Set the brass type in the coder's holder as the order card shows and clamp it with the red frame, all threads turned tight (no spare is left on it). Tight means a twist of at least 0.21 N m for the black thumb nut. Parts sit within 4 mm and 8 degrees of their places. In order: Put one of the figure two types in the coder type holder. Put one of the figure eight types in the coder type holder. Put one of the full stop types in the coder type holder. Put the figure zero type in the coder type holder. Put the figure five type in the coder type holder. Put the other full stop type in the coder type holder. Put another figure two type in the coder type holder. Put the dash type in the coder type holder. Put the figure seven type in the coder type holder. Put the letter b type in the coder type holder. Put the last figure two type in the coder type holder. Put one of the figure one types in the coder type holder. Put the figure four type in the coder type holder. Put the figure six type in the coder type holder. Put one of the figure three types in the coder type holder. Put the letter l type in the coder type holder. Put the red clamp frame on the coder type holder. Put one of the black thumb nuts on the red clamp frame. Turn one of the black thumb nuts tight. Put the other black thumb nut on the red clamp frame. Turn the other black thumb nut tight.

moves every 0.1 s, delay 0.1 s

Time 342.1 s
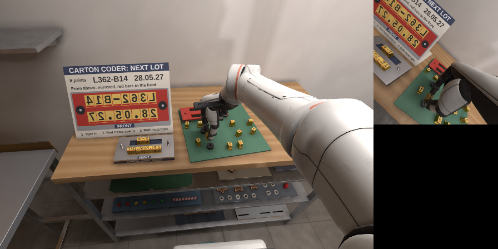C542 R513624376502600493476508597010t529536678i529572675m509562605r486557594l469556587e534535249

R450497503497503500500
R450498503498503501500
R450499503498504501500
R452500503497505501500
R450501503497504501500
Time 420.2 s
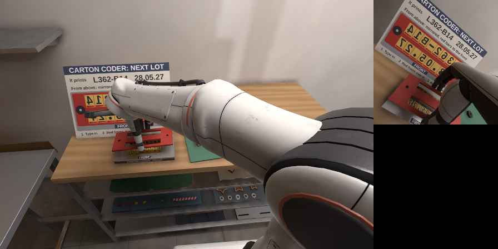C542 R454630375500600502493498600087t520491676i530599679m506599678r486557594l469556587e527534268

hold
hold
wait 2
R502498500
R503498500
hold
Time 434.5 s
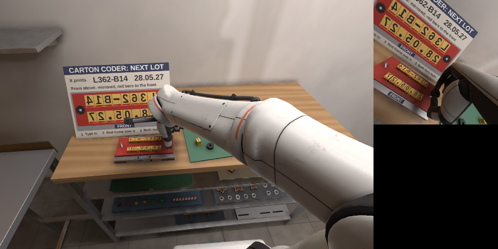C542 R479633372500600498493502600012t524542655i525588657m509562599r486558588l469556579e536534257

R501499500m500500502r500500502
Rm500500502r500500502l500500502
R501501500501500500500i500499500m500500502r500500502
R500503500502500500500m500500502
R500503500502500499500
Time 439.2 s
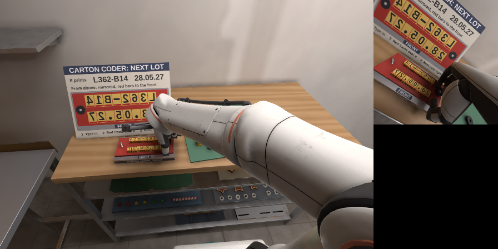C542 R481639369500600497493503600022t525539655i523601658m509561605r486557594l470555585e537534255

R507500529t499499500i500496499
R477500520i500499500
R461499499
R470498481t504501500
R492499476t508507499
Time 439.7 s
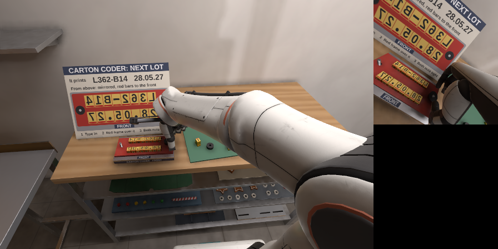C542 R477639375499600495494505600025t518532656i524595657m509561605r486557594l470555585e532534263

R523500482t502502500
R541499495
R533501514
R507500529i500496499
R477501521i500500499
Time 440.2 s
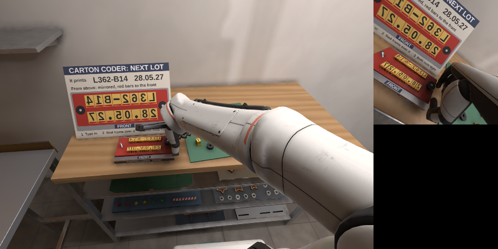C542 R486639373499600496494504600019t525538655i524595657m509561605r486557594l470555585e534534260

R461500500
R471498481
R491498476t507507498
R522500481t501503499
R541500494t500501500
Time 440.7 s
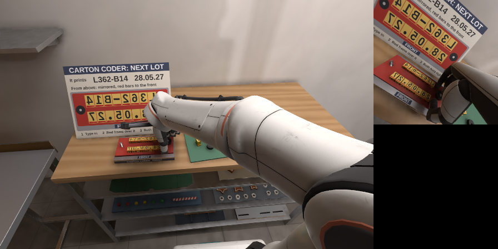C542 R475639370500600496494504600020t524537655i524595656m509561605r486557594l470555585e534534260

R532501514t499500500i500495499
R507500529t499499500i500496500
R478500520i500499500
R461500500
R470498482
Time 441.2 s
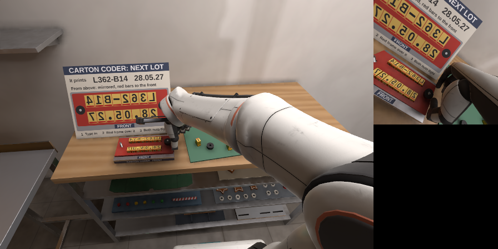C543 R482640376499600495494505600021t520536654i524595656m509561605r486557594l470555585e533534262

R491499476t508507499
R523500481t502503499
R541499494t500501500
R533501514
R508500529t499499500i500496499
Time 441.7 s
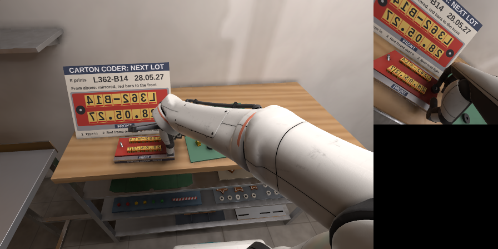C542 R485639370499600496494504600019t524538654i524596656m509561605r486557594l470555585e536534256

R478500520i500499500
R461499500
R470498482t504501500
R491499476t508506499
R523500481t502503500
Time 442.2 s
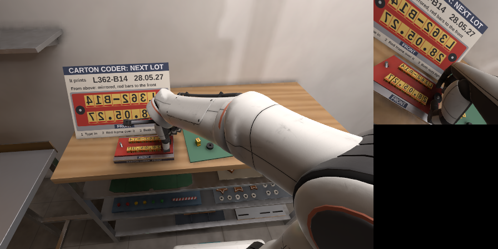C542 R475639373499600496494504600021t522536655i524595656m509561605r486557594l470555585e533534263

R541499494t500501500
R532501514t499500500
R507500529
R478500521
R461500500
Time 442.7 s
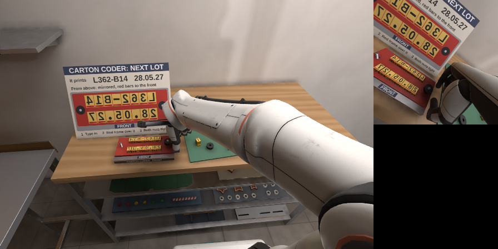C542 R485639375499600496494504600019t524538654i524595656m509561605r486557594l470555585e534534260

R470498482
R491499475t508507499
R523500481
R541500494t500501500
R532501514t499499500
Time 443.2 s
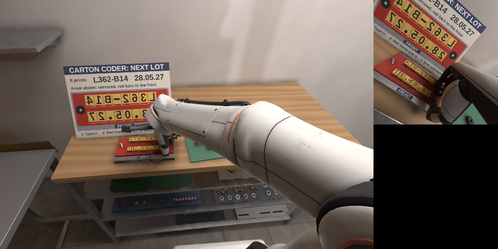C542 R478639369499600497493503600021t525538654i524600658m509561605r486557594l470555585e536534258

R508500529
R478500521
R461499500
R470498481
R492499476t507507499
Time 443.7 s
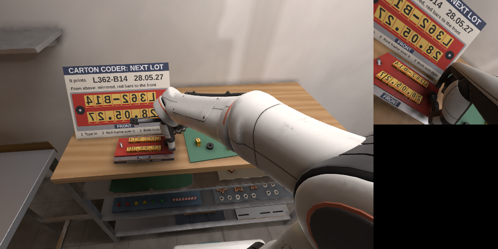C542 R475639374499600496493504600024t521534655i524595656m509561605r486557594l470555585e533534263

R523500481t502503500
R538499493t500501500
R518501503
R488500510
R482499509
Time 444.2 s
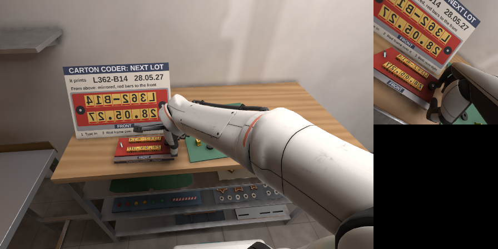C542 R483640369499600496494504600019t524538654i524596657m509561605r486557594l470555585e536534256

hold
R500499500
hold
hold
hold
R502499500
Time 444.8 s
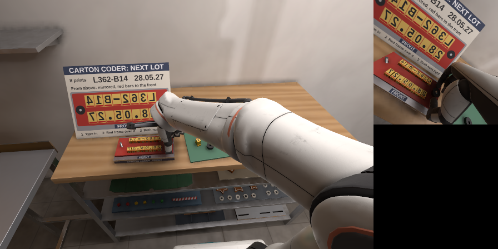C542 R479640372499600496494504600019t524538654i524595656m509561605r486557594l470555585e534534260

hold
hold
hold
R515499511
R522500520
R497500512
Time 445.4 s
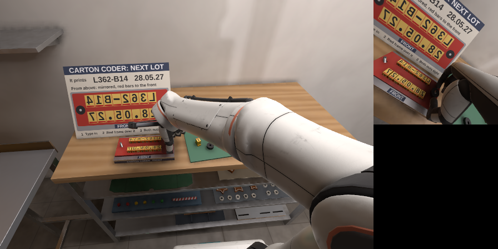C542 R481639374500600496494504600019t524538654i524595656m509561605r486557594l470555585e534534260

R468499496
R471498481
R491499475t509506499
R522501481t503503500
R540500495t500501500
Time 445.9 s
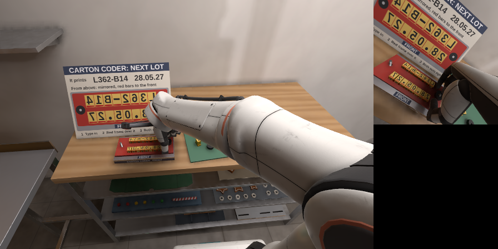C542 R477639369499600497493503600020t525538654i524597657m509561605r486557594l470555585e536534257

R531501514t499500500
R508499529t499499500
R478500520
R461500500
R470499481
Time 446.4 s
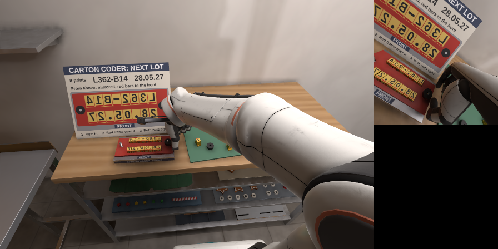C543 R482640377499600495494505600020t521537654i524595656m509561605r486557594l470555585e533534262

R490499475t508506499
R522500481
R541499495t500501500
R532501514
R507500529
